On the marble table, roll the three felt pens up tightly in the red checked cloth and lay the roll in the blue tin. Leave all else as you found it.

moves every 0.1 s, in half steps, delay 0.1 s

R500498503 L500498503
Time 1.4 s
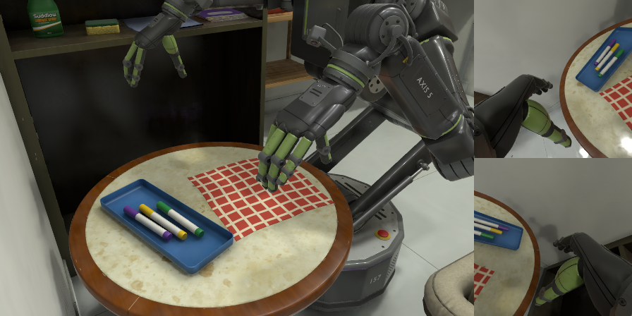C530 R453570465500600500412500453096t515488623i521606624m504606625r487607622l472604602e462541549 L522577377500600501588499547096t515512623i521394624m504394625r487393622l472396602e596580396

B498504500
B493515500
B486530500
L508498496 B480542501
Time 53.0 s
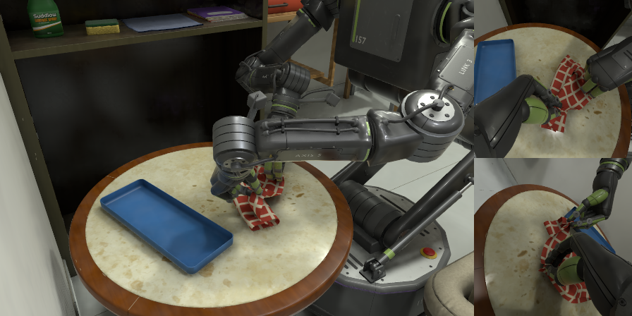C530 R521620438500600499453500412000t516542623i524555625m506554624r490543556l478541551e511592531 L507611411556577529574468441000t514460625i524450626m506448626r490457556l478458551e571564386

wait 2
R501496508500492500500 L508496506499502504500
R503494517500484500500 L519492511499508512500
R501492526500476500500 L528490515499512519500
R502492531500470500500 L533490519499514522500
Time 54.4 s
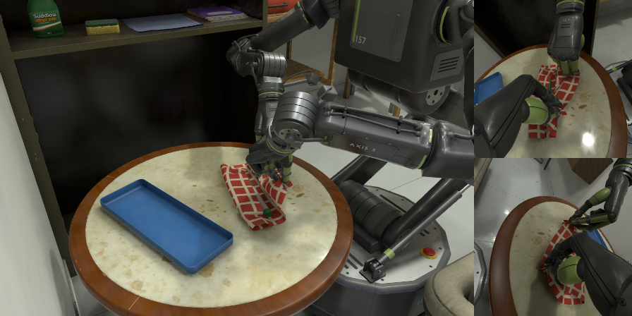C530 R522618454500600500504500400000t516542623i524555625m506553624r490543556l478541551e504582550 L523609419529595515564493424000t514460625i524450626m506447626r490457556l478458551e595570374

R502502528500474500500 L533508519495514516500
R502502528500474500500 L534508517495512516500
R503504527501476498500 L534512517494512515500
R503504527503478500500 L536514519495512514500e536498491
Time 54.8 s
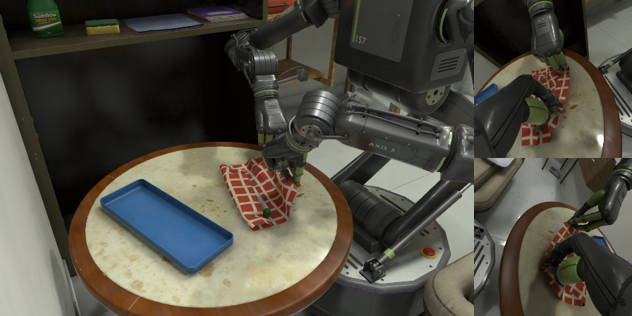C530 R522618459500600499523500403000t516543623i524556625m506554624r490543556l478541551e503579556 L530611423518598510557498418000t514460625i525449626m506447626r490457556l478458551e603572373

R505504524502480501500t500508497 L535516516495510514500
R506504522502484501500 L534518515493508513500
R509506519502486501500 L532520513493506510500
R507506517502488501500 L534522515493506510500
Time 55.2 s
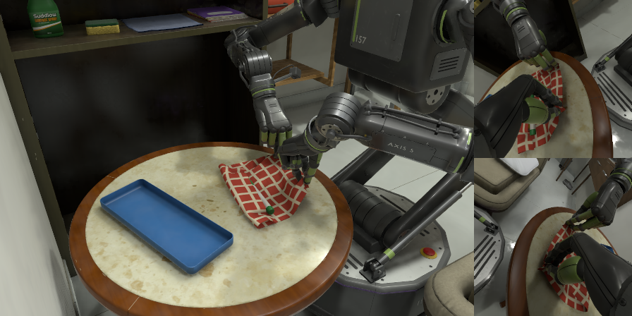C530 R524619463500600500537500407000t516544622i524557625m506555625r490543556l478541551e503577559 L537615427508600505551500414000t515459625i525447626m507446626r490457556l478458551e610572371

R508506516503488500500 L532522513493506510500
R507506515503490500500 L531520512496504509500
R503504512502494501500 L520514507496502505500
L510506500
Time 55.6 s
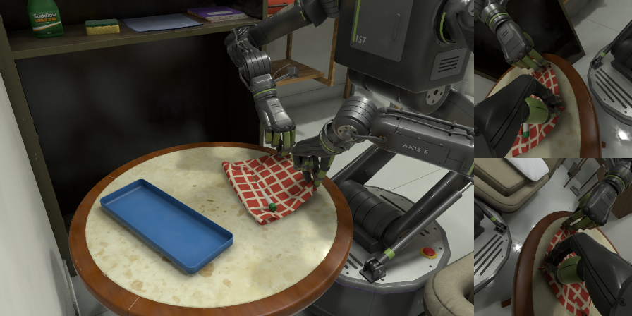C530 R525620466500600500546500411000t516544622i524557625m506556625r490543556l478541551e503576560 L543620431500600502547501412000t515459625i525447626m507446626r490457556l478458551e617573371

L502502497
L501502496498500499500
Rm500493497
R498500503
R491494499504504495500 L491492491501502496500
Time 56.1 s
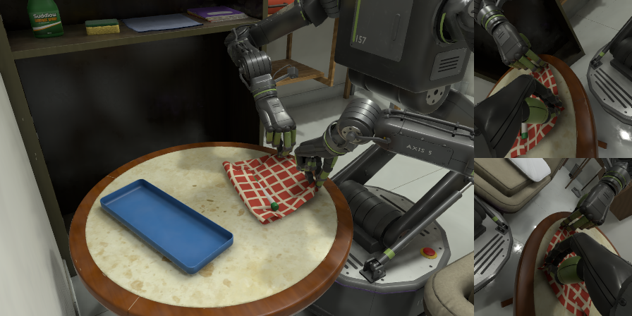C530 R526620466500600500547500412000t516544622i524557625m506556625r490543556l478541551e503576560 L544621432499600501546501411000t515459625i525447626m507446626r490457556l478458551e618573371

R479486492507512490500 L479482485503508490500
R463470486511516485500 L461462479506506482500
R448452480512518479500 L447442474508496476500
R439448476515520476500 L436438469508486471500
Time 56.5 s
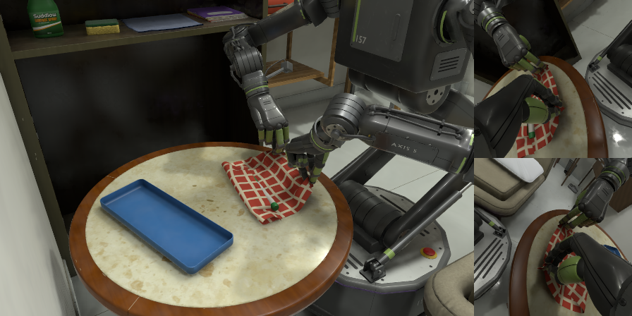C530 R521616464509600504539500408000t516544622i524557625m506556625r490543556l478541551e501575558 L539615429508600505544501410000t515459625i525447626m507446626r490457556l478458551e611573371

R436454473518520476500 L430446467507482470500
R436464473519520477500 L430458467505480472500
R437476474518522478500 L433470469505478472500
R439488476520522480500 L435484470504478471500
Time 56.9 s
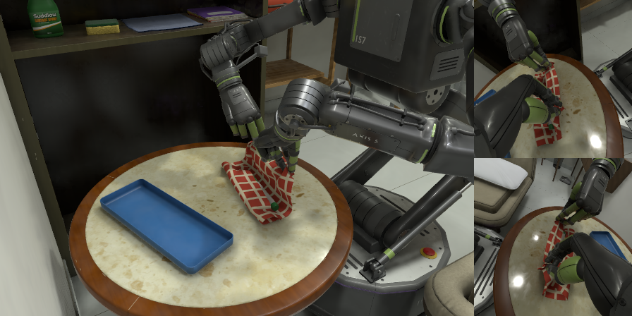C530 R508607458528595512526505404000t516544622i524557625m506556625r490543556l478541551e497570549 L525605423527595513555496416000t515459625i525448626m507446626r490457556l478458551e595569374

R442496475521520481500e487482446 L437494472501480471500
R446506476521520481500e490482446 L438504470500480473500
R445514477523522482500 L439514471498478472500
R448522480523522485500 L444522472498478472500
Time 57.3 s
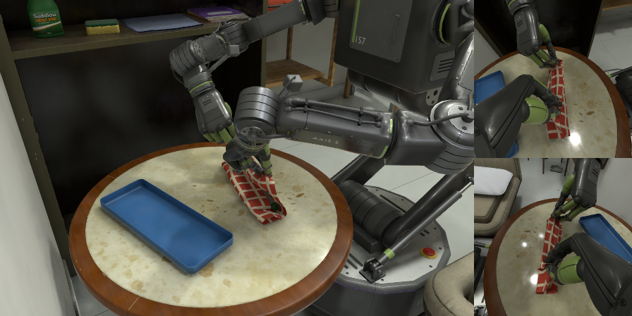C530 R496606453545587520513516402000t516544622i524556625m506556625r490543556l478541551e495567538 L511605418544587520565485425000t515459625i525448626m507446626r490457556l478458551e580566380

R452528480522520486500i498493498 L449528475496480475500
R460528484520518490500 L458526480494484478500
R471522489516514495500 L470520483495488484500
R484512495511508498500t501508497 L483512490497492490500
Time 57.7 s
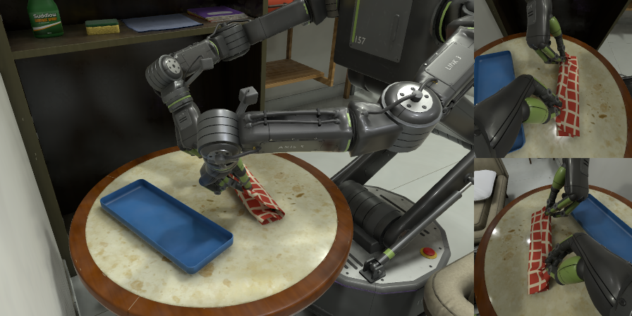C530 R487612449556579525502528404000t515544622i523555625m506556625r490543556l478541551e495566526 L502610413556579525570471435000t515459625i525448626m507446626r490457556l478458551e565562391

R496504499
hold
R502498501500500500500
hold
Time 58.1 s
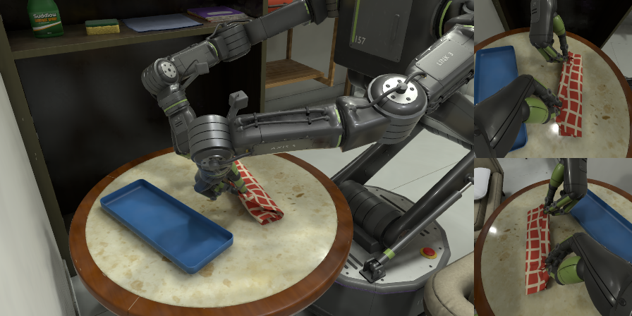C530 R486613448557578526500532405000t515544622i523555625m506555625r490543556l478541551e495565522 L500612412558577526571469437000t515459625i525448626m507446626r490457556l478458551e561561395

hold
Rt501506498i499495498m500496498r500500501l500500501 Lt502486495i497509497m499508496r500500501
Rt500497500i500501499m500502499r500498503l500500503 Lt501497498i498500499m500500498r500502503l501502503
Rt500488502i500507500m500508501r500498506l501498506 Lt500509499i499492499m500492499r500502506l500501505
Rt500486502i500508500m500509501l501498506 Lt501511499i500488499m500489499l501502507
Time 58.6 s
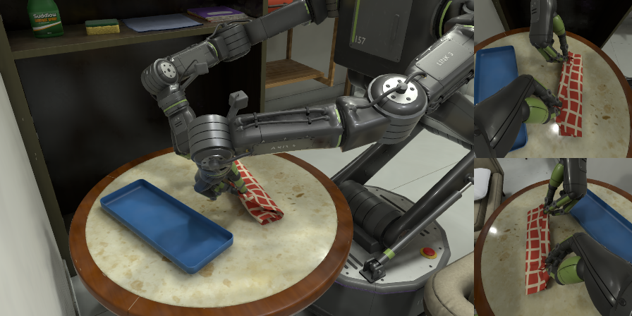C530 R486613448558578526500531405000t515543623i524556625m506555624r490542557l478541552e496565522 L500612412558578526571469437000t514459625i524448626m506446626r490458557l478459552e561561395

Ri500507501 Lt500512500i500487499m500490500l500501505
Rr500500502l501499503 Lt500506500i500493499m500496500r500500502l501501503
Ri500501500r500500502l500500502 Li500498500r500500502
Rr500500502l500500501 Lt500501500i500499500m500499500r500500502l500500501
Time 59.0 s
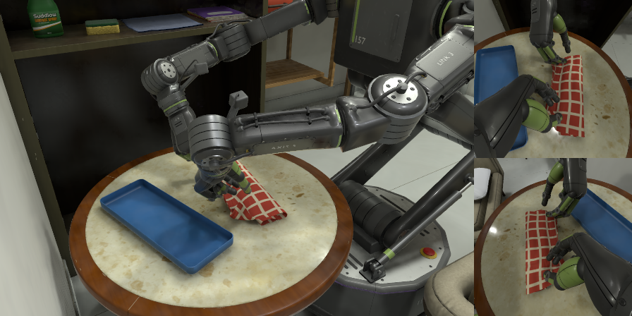C530 R486613448558578526500532405020t515530624i524564626m506564625r490540563l479539558e495565522 L500612412558578526571469437021t515471624i524435625m506435625r490460563l479461559e561560395

R503496507501504506500t500488500i500512500m500512500r500500502 L506496499495496504500t500513500i500488500m500487500r500500502
R503492512501510513500t500477500i500523500m500523500r500500502 L512492494489490509500t500523500i500478500m500477500r500500502
R505486521499514522500 L521488488483486513500m500481500e562504441
R506484526500518527500 L525484486480482518500i500489500
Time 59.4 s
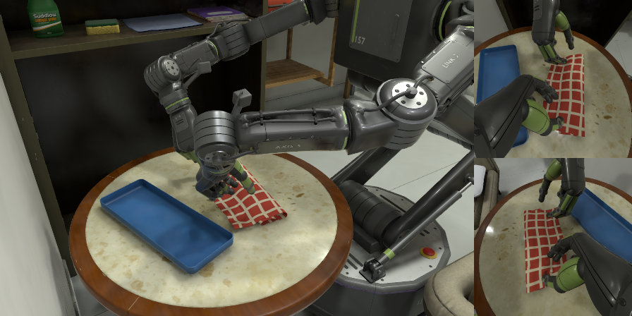C530 R486612450555580524495532405043t515518625i524576626m506576626r490540565l478539559e495565526 L501611411554580525574468440044t515483624i524423625m506423625r490460565l478461560e565562390

R507488525501522526500 L524486490480478518500
R509494519501526523500 L524494495483474517500t500501500
R511498513499526522500 L518500498485474514500
R512500511500528520500 L517502500486472512500
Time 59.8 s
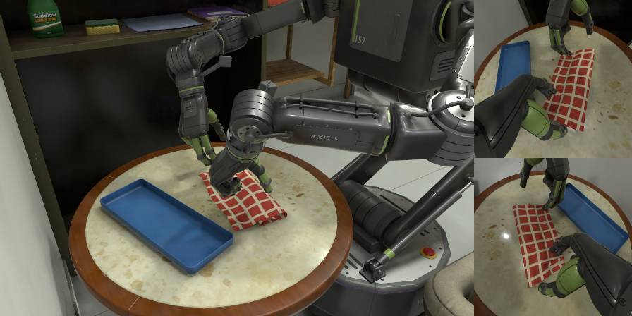C530 R486611454542589517474530408066t515506624i524587625m506587625r490540566l478539559e493564540 L505610409540589520586471458066t515494624i524413625m506413625r490460566l478461560e580562378

R513502509499530519500 L518502503486470512500
R513502509499530519500 L519504501487470515500
R513502509499528519500e500496520 L518504503487472515500
R514502508500530517500 L518504503486472512500
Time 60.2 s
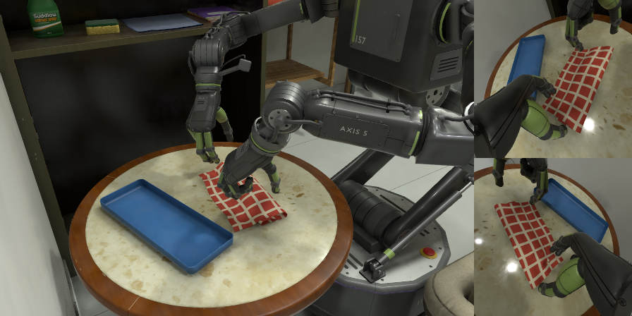C530 R488612456531595509451524416066t515506624i524587625m506587625r490540566l478539559e494564547 L508611409527595517595477481066t515494624i524413625m506413625r490460566l478461560e591563373

R513502507500530517500 L518502503486470512500
R511502508499530519500 L518504503488470513500
R513504509499530519500 L518506503488470513500
R514504508499530519500 L516504505486470512500
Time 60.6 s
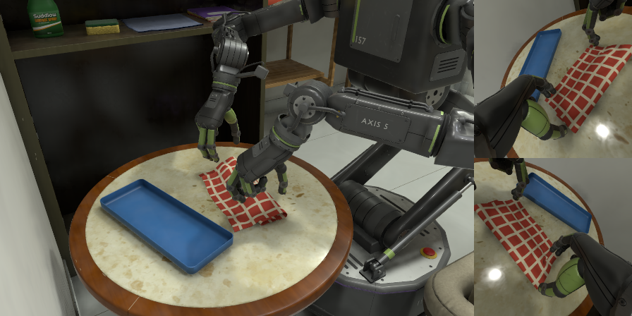C530 R490613457518598503431515429066t515506624i524587625m506587625r490540566l478539559e494564549 L512612409514598512599486504066t515494624i524413625m506413625r490460566l478461560e598564371

R513502507500528520500 L518504503486472512500e513506499
R511504505500526517500 L516504505486474512500
R509510504501522513500 L512510504489478509500
R508518503501514508500 L508520503494486505500
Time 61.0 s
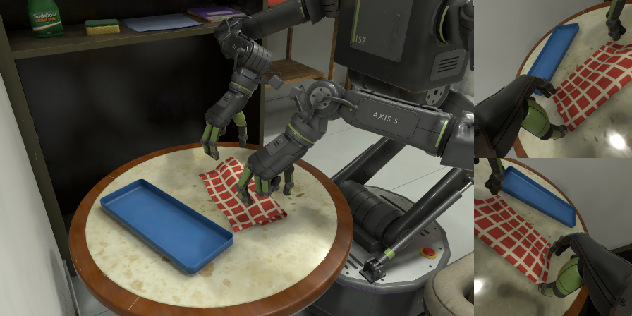C530 R492614458504600500416504446066t515506624i524587625m506587625r490540566l478539559e495568547 L515613409503600503596497526066t515494624i524413625m506413625r490460566l478461560e601566371

R503518502499506504500 L504518501498494503500
hold
hold
R502498501 L502500501
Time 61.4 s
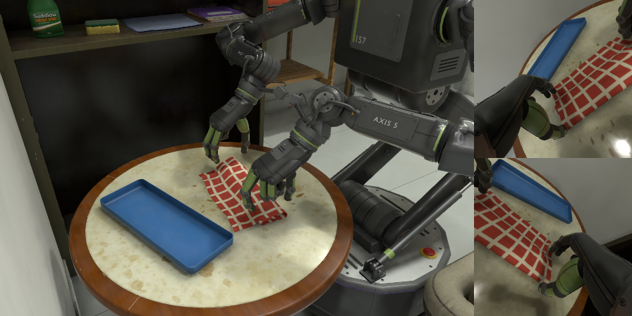C530 R493617459500600500413500452066t515506624i524587625m506587625r490540566l478539559e496571546 L515617409500600500595500533066t515494624i524413625m506413625r490460566l478461560e602569372

R502506501500498500500 L505508506500498500500
R500514500500494500500 L511518513500496500500
R500522500 L510522510500496500500
R500526503 L505524504
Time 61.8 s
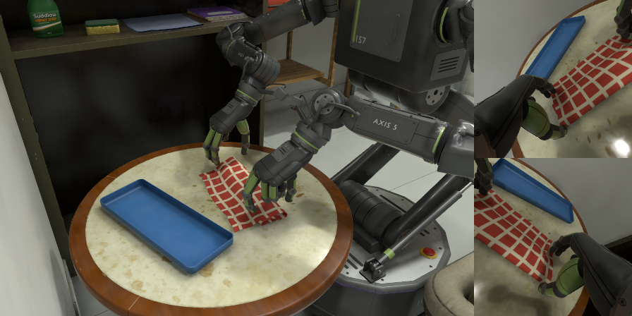C530 R493619459501600500414500450066t515506624i524587625m506587625r490540566l478539559e497571546 L516619410500600501594500534066t515494624i524413625m506413625r490460566l478461560e602570372

R502524501e503504500 L502524501
R502520501 L500520500
R500510500 L500512500
R502504501
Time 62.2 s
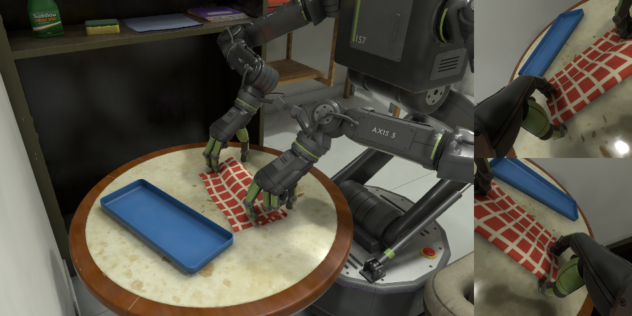C530 R493624459500600500414500449066t515506624i524587625m506587625r490540566l478539559e498572546 L517624411500600501594500535066t515494624i524413625m506413625r490460566l478461560e602573373

hold
hold
Rt500505500i500495500m500495500 Lt500494500i500505500m500505500
R502498501
Rt500505500i500495500m500495500 Lt500495500i500505500m500505500
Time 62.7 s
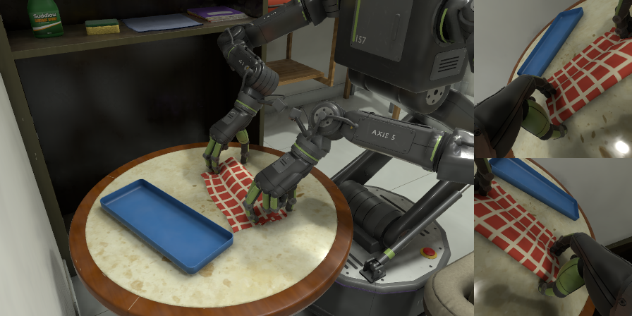C530 R493625459500600500414500449064t515507624i524586625m506586625r490540566l478539559e498573546 L517625411500600501594500535064t515493624i524414625m506414625r490460566l478461560e603573373

Rt500504500i500495500m500495500 Lt500495500i500505500m500505500
Rt499504500i500495500m500495500 Li500505500m500505500
Rt499504500i500495500m500495500 Lt500496500i500505500m500505500
Rt500504500i500495500m500495500 Lt500496500i500505500m500505500
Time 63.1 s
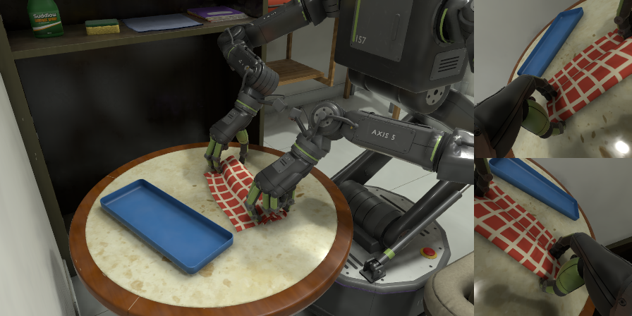C530 R493625459500600500414500449051t515513624i524579625m506579625r490540566l478539559e498573546 L517625411500600501594500535050t515486624i524421625m506421625r490460566l478461560e603573373

Rt500504500i500495500m500495500 Lt500496500i500505500m500505500
Rt500504500i500495500m500495500 Lt500496500i500505500m500505500
Rt500504500i500495500m500495500 Lt500496500i500505500m500505500
Rt500504500i500495500m500495500 Lt500496500i500505500m500505500
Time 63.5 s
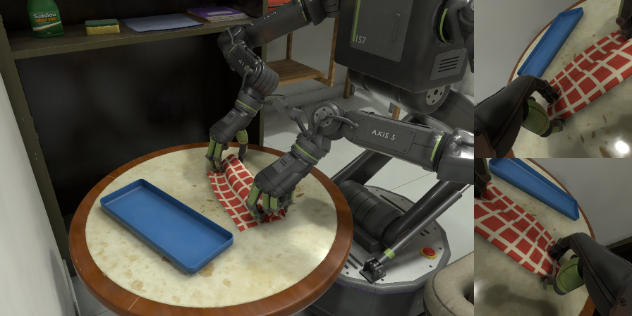C530 R493625459500600500414500449041t515518624i524573625m506573625r490540566l478539559e498573546 L517625411500600501594500535039t515481624i524427625m506427625r490460566l478461560e603573373

Rt500505500i500495500m500495500 Lt500496500i500505500m500505500
Rt500505500i500495500m500495500 Lt500496500i500506500m500505500
Rt500505500i500495500m500495500 Lt500496500i500506500m500505500
Rt500505500i500495500m500495500 Lt500496500i500506500m500505500
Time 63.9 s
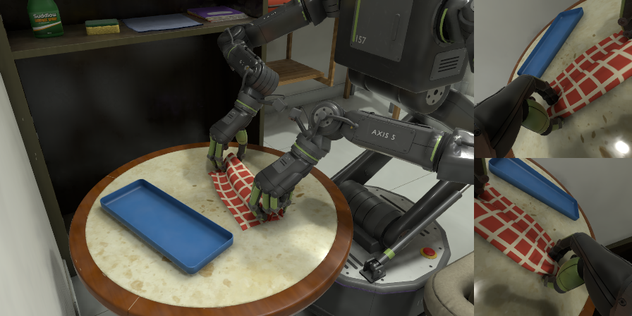C530 R493625459500600500414500449029t515523625i524567625m506567625r490540566l478539559e498573546 L517625411500600501594500535029t515477624i524433626m506433625r490460566l478461560e603573373

Rt500505500i500495500m500495500 Lt500495500i500506500m500505500
Rt500505500i500494500m500495500 Lt500495500i500506500m500505500
Rt500505500i500494500m500495500 Lt500495500i500507500m500505500
Rt500505500i500494500m500495500 Lt500495500i499507500m500505500
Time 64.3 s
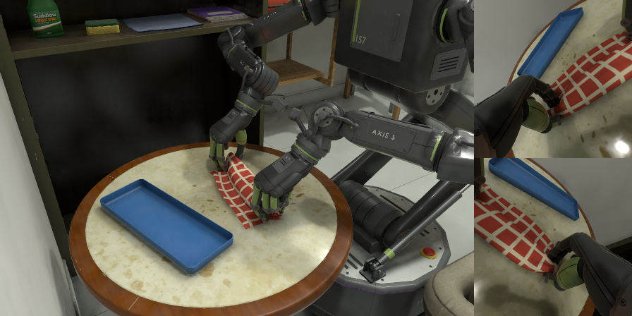C530 R493625459500600500414500449017t515529625i524561626m506560626r490540566l478539559e498573546 L517625411500600501594500535017t515472624i524440626m506440625r490460566l478461560e603573373

Rt500506500i500494500m500495500 Lt500495500i499507499m500505500
Rt500506500i500493500m500494500 Lt499495500i499508499m500506500
Rt499506499i500493499m500494499 Lt499494500i500507499m500506500
Rt499507499i499492498m500494499 Lt500493499i500507498m500506499
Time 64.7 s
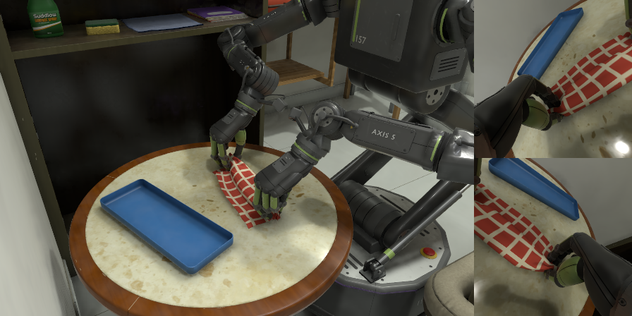C530 R493625459500600500414500449005t516534625i524554626m506554626r490540566l478539559e498573546 L517625411500600501594500535007t515468625i524447626m506445626r490460566l478461560e603573373

Rt499507499m500494499 Lt500491499m500507499
Rt499505499i499497499m500498499 Lt500489497i498505498m499505498
Rt500513496i498493497m499494497r500500499l501500499 Lt501481494i497507497m499508496r500500497l501500497
Rt501520493i497490496m499491495r500500497l501500497 Lt502475491i496510496m498511494
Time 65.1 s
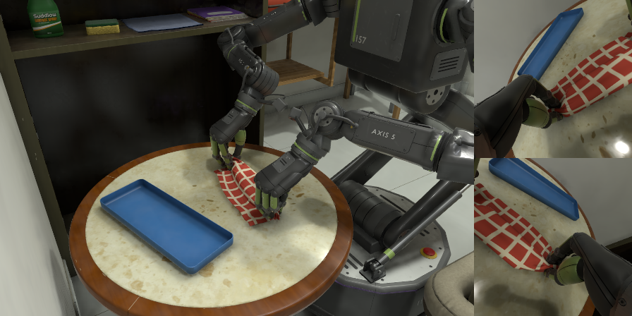C530 R493625459500600500414500449001t516535626i525550626m506551626r490540566l478539559e498573546 L517625411500600501594500535003t515468626i525452625m507449627r490460566l478461560e602573373

Rt501523492i496489496m499490495 Lr500500497
Rr500500497l501500497 Lr500500497l501500498
Rr500500497 Ll501500498
Rl500500498 Lr500500497l500500498
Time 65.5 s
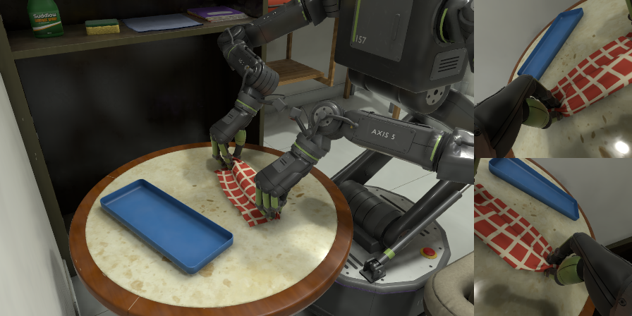C530 R493625459501600500414500449000t516536625i524550626m506550626r490540563l479539556e498573546 L517625411500600501594500535001t515467626i524452625m504450626r490460562l479461556e602573373

Rr500500497l500500498 Lr500500497l500500498
Rl500500498 Ll500500498
Rr500501497l500501498 Lr500499498l500499498
Rl500501498 Ll500499498
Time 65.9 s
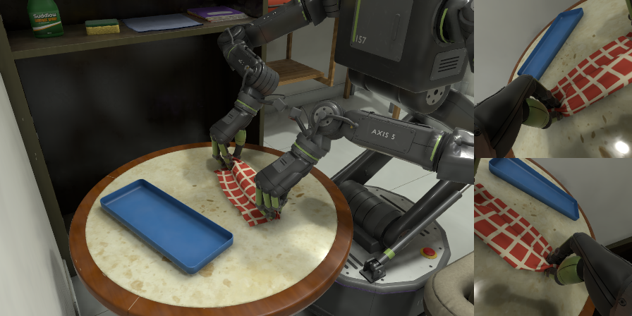C530 R493625459501600500414500449000t516536625i523550626m506550626r490540559l479539554e498573546 L517625411500600501594500535001t515467626i524452625m504451626r490460559l479461554e602573373

R499498502 L500498500r500499498
R497480500r499501499l500501499 L498480499r499499499l500499499
R493460500 L495460496r499499499
R491452499r500501499l500501499 L492452494r499499499l500499499
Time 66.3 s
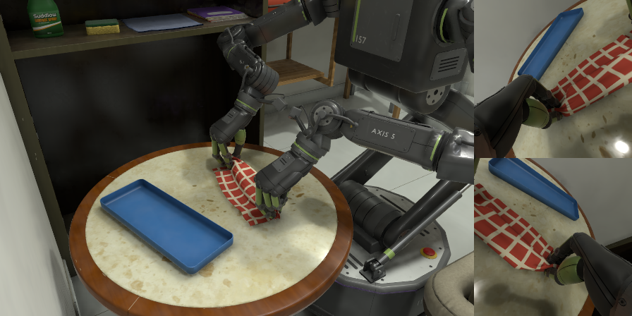C530 R493624459501600500414501449000t516536625i523550626m506550626r490541557l479541552e497572546 L517624411500600501594500535001t515467626i524452625m504451626r490459557l478459552e602573373

R491456499r500501499 L494456495r500498499
R496474499 L497472498
Rr500501499
hold
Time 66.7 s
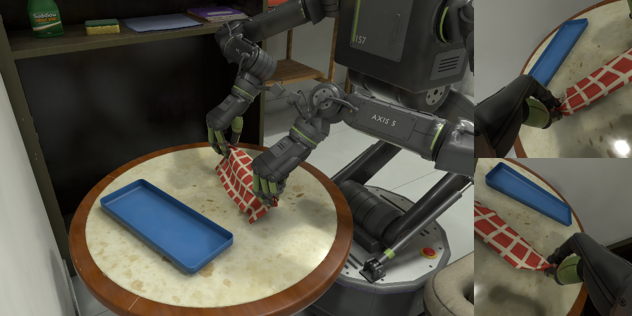C530 R491615458501600500414501449000t516536625i523551626m506550626r490542556l478541551e496569546 L515615410500600501594500535001t515467626i524451625m504451626r490457556l478458551e601569372

R500496503
R497496500 L500498500
R477498491502492501500 L490498500500492500500
R452500478502482501500 L477498498500482500500
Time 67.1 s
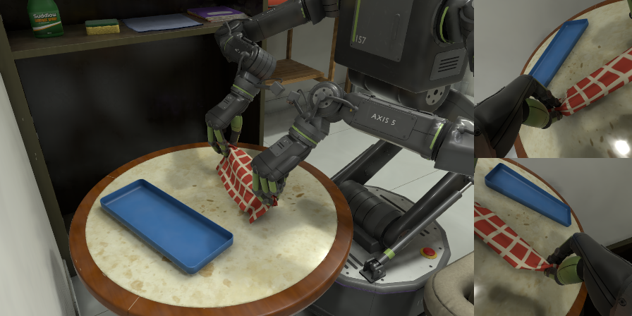C530 R490615458501600500414501449000t516536625i523551626m506550626r490543556l478541551e496569546 L515615410500600500593500536001t515467626i524451625m504451626r490457556l478458551e600569372

R432500471500476500500e491478496 L468498497500476500500e458504517
R421500465499472502500e490476490 L464498496499472502500
R420500464499470502500e490480483 L462498495499472502500
R421498463499470502500e492482474 L462498495500472500500
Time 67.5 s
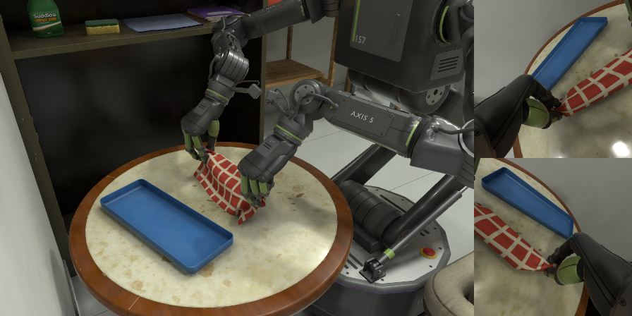C530 R475616451500600501425501434000t516536625i523550626m506550626r490543556l478541551e494565544 L507615409500600500585500552001t515467625i524452625m504451626r490457556l478458551e593571375

R423496459497474500500 L461498492498474499500
R426496459496478502500 L461496486497478500500
R438498456496486505500 L460498474496488505500
R450500454495494506500 L459498461495494506500
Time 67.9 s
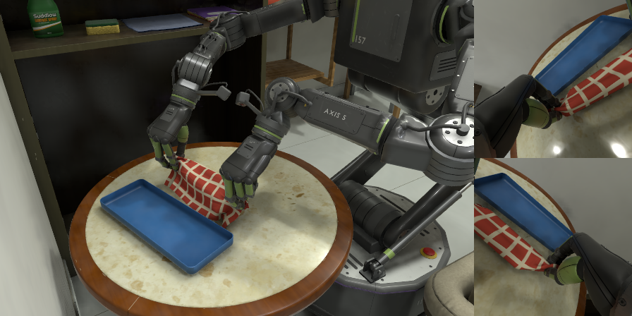C530 R459616443500600500438500422000t516536625i523550626m506550626r490543556l478541551e493562537 L498615406500600499575501567001t515467625i524452625m504451626r490457556l478458551e583572381

R455498453493498507500 L460498454494498505500
R455498453493500507500 L458498452494500505500
R456498451494500505500 L458498452494502505500e486486502
R458500452494500505500 L460498454494502505500
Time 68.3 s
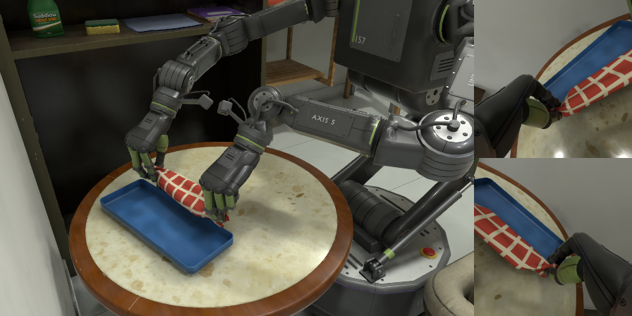C530 R449616432497600496439495421000t516536625i523551626m506550626r490543556l478541551e494562525 L489616396496600495573506568000t515467625i524452625m504451626r490457556l478458551e580571383

R465502460495500506500 L465502460495500506500
R471508469496500505500 L472508467496500505500
R481514479 L480514476
R488520486 L486518485
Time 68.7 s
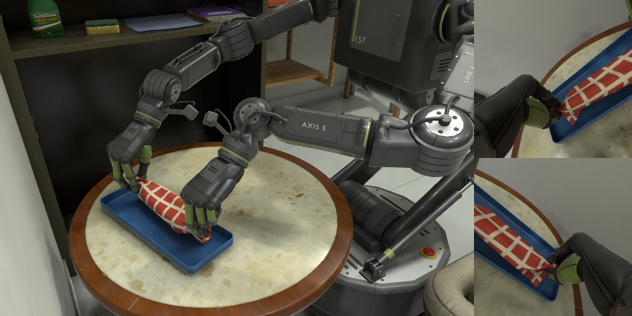C530 R441618424494600493439491421000t516536625i523551626m506550626r490543556l478541551e497561512 L481617388493599493573510567000t515467625i524452625m504451626r490457556l478458551e577569384

R490522490 L490522490
R491522491499500502500 L493522490
R496514495 L496514495
L500504500
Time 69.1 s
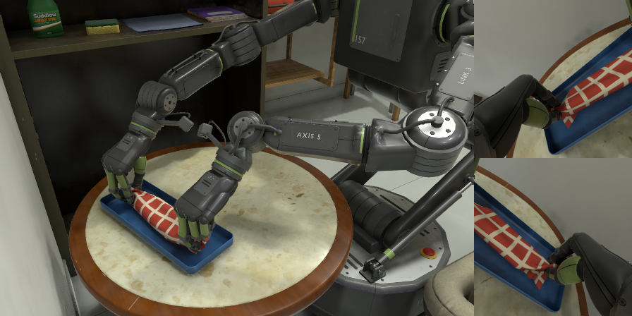C530 R439623421494600493440490421000t516536625i523551626m506550626r490543556l478542551e501562503 L479622385493599492573510567000t515467625i524452625m504451626r490457556l478458551e576571386

hold
hold
Rt501521492
Rt501515494i499494497m500496496r500499502l500500501 Lt501483494i498504498m501504496r500501502l500501501
Rt500502498i501506500m500507499r500499503l501499503 Lt501496498i500492501m502493499r500504504l501501503
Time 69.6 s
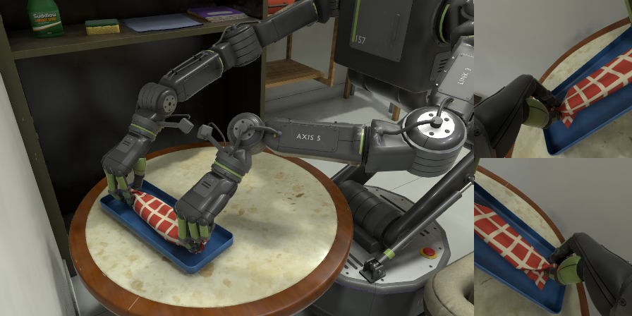C530 R439623421493600493440490421000t516536625i523551626m506550626r490543556l478541551e502562502 L479623385493599492573511567000t515467625i524452625m504451626r490457556l478458551e575571386

Rt499492499i500510499m500515500r500498508l501498507 Lt500506499i501483501m502484500r500502508l501502507
Rt499489500i499516501m500516501r500499505l500499504 Lt500508499i501481500m501484500r500501505
Rt499489500i499513499m500511500l500499502 Lt500509500i500485498r500500503
Rt500495500i500507500m500504500r500500502l500500502 Lt500504500i499494499r500500502l500500502
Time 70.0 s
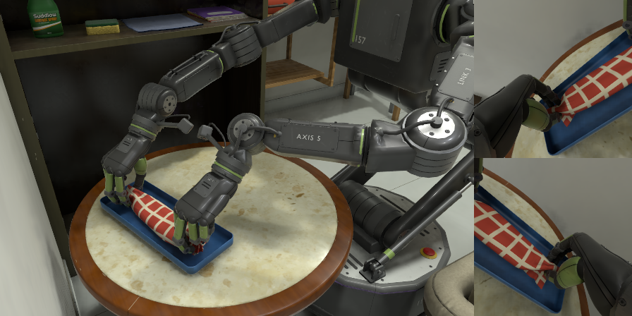C530 R439623421493600493440490421017t515531624i524561626m506564625r490541562l479540556e502563502 L479623385493599492573511567018t515470624i524438626m506436625r490460563l479461557e576571386

Rt500499500 Lm500499500r500500502l500500502
R502494501t500496500i500504500m500503500r500500502 L502494501t500504500i500497500m500496500r500500502
R502474504t500494500i500505500m500505500r500500502l500500501 L502476501t500505500i500495500m500494500
R501452506t500495500 L504452501t500505500r500500501
